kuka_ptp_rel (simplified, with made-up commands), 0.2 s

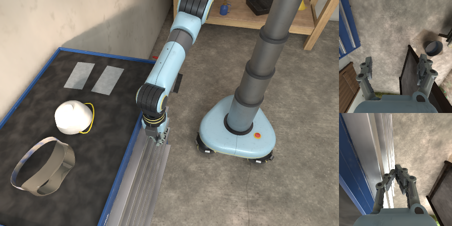R joints 43 12 35 8 -79 -9, 568 -370 49, -1 -1 -100, 1 100 -1, 0. L joints 50 0 57 0 -107 0, 615 242 229, 0 0 -100, 0 100 0, 104. Torso joints 645. Camera 927 -217 755, -55 -16 -82, -23 97 -3

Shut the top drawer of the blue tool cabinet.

R: PTP_REL {A1 -3.13, A2 -2.21, A3 8.03, A4 -1.30, A5 -4.62, A6 2.92}
R: GRIP(40.0)
L: PTP_REL {A1 -0.35, A2 0.48, A3 0.63, A4 0.52, A5 -0.22, A6 -0.18}
